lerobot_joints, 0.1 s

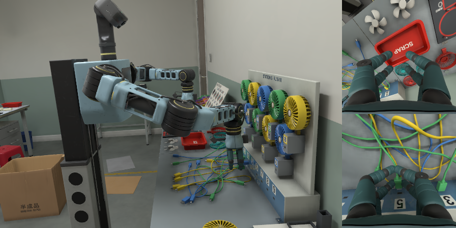R joints 65 23 -80 76 66 -83 -31, 527 -94 849, 4 -1 -100, 12 99 -1, 0, tips 19 -13 128, 19 -3 128, -19 11 130, -19 -15 130. L joints 63 82 -67 126 84 -88 -76, 377 320 964, 0 0 -100, 48 88 0, 26, tips 18 21 131, 19 -21 131, -19 -21 131, -19 21 131. Torso joints 728. Base. Camera 304 -1063 1288, -2 98 -22, 100 0 -7
{"right_j1.pos": 65.4, "right_j2.pos": 22.6, "right_j3.pos": -80.4, "right_j4.pos": 75.8, "right_j5.pos": 66.1, "right_j6.pos": -83.3, "right_j7.pos": -30.6, "right_grip.pos": 0, "right_thumb_x.pos": 18.8, "right_thumb_y.pos": -13.3, "right_thumb_z.pos": 127.8, "right_index_x.pos": 18.6, "right_index_y.pos": -2.9, "right_index_z.pos": 127.8, "right_middle_x.pos": -18.6, "right_middle_y.pos": 11.2, "right_middle_z.pos": 130.1, "right_ring_x.pos": -18.6, "right_ring_y.pos": -14.8, "right_ring_z.pos": 130.4, "left_j1.pos": 62.5, "left_j2.pos": 82.2, "left_j3.pos": -67.5, "left_j4.pos": 125.6, "left_j5.pos": 84.0, "left_j6.pos": -88.2, "left_j7.pos": -76.1, "left_grip.pos": 23, "left_thumb_x.pos": 18.5, "left_thumb_y.pos": 21.0, "left_thumb_z.pos": 131.4, "left_index_x.pos": 18.6, "left_index_y.pos": -20.9, "left_index_z.pos": 131.1, "left_middle_x.pos": -18.6, "left_middle_y.pos": -20.7, "left_middle_z.pos": 131.2, "left_ring_x.pos": -18.6, "left_ring_y.pos": 20.9, "left_ring_z.pos": 131.0, "t1.pos": 728.5, "forward.pos": 0.0, "left.pos": 0.0, "turn_left.pos": 0.0}

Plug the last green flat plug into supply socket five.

{"right_j1.pos": 65.5, "right_j2.pos": 22.3, "right_j3.pos": -80.4, "right_j4.pos": 74.8, "right_j5.pos": 66.2, "right_j6.pos": -83.1, "right_j7.pos": -31.2, "right_grip.pos": 0, "right_thumb_x.pos": 18.8, "right_thumb_y.pos": 13.7, "right_thumb_z.pos": 111.8, "right_index_x.pos": 18.6, "right_index_y.pos": -38.7, "right_index_z.pos": 89.9, "right_middle_x.pos": -18.6, "right_middle_y.pos": -32.2, "right_middle_z.pos": 92.4, "right_ring_x.pos": -18.6, "right_ring_y.pos": 30.1, "right_ring_z.pos": 92.8, "left_j1.pos": 62.5, "left_j2.pos": 82.2, "left_j3.pos": -67.5, "left_j4.pos": 125.5, "left_j5.pos": 84.0, "left_j6.pos": -88.2, "left_j7.pos": -76.1, "left_grip.pos": 23, "left_thumb_x.pos": 18.4, "left_thumb_y.pos": 20.8, "left_thumb_z.pos": 131.3, "left_index_x.pos": 18.6, "left_index_y.pos": -21.4, "left_index_z.pos": 131.4, "left_middle_x.pos": -18.6, "left_middle_y.pos": -20.6, "left_middle_z.pos": 131.2, "left_ring_x.pos": -18.6, "left_ring_y.pos": 20.9, "left_ring_z.pos": 131.0, "t1.pos": 728.5, "forward.pos": 0.1, "left.pos": 0.0, "turn_left.pos": 0.0}
